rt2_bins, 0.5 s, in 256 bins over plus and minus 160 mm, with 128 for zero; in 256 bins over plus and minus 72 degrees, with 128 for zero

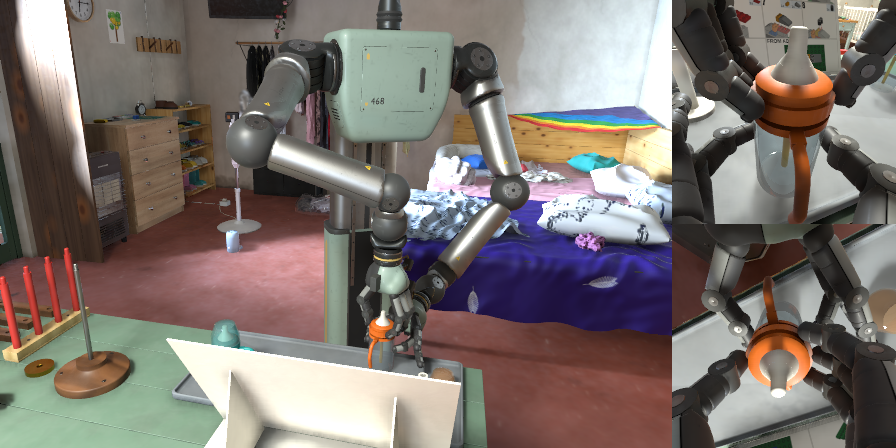R 417 -131 115, 0 0 -100, 79 62 0, 53, tips 0 -39 145, 23 21 146, 0 31 146, -23 23 146. L 412 -127 66, 61 -77 -18, -78 -62 0, 51, tips 0 39 145, 23 -82 144, 0 -30 146, -23 -88 141. Base. Camera 1285 -505 645, -91 27 -31, 28 96 1

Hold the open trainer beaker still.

0 129 126 128 128 128 53 179 128 128 128 128 128 128 128 128 128 128 128 128 128 128 128 128 128 128 182 128 128 128 128 128 128 128 128 128 128 128 128 128 128 128
